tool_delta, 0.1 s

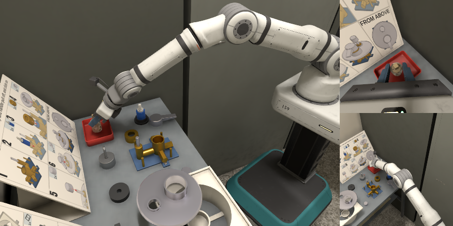R -292 566 672, -67 74 12, 17 -1 98, 33. Base. Camera 633, -2 63 78, 100 3 0

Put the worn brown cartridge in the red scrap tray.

R494500506500500500467 B500500500
